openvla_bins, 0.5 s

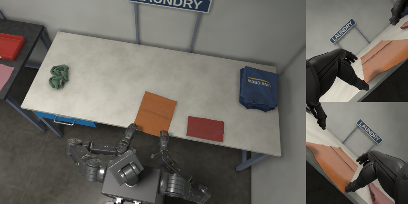R 61 250 1646, -2 -14 99, 2 -99 -14, 75, tips 12 -5 105, 18 83 105, 4 83 105, -11 83 102, -24 83 88. L -131 208 1663, 19 -11 98, -30 94 16, 76, tips 12 5 105, 18 -83 105, 3 -83 105, -11 -84 102, -23 -82 89. Base. Camera 2467, 2 -45 -89

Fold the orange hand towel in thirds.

131 132 155 139 128 128 236 128 128 128 128 128 128 128 128 128 128 128 128 128 128 128 128 125 158 138 131 127 238 128 128 128 128 128 128 128 128 128 128 128 128 128 128 128 128 128 128
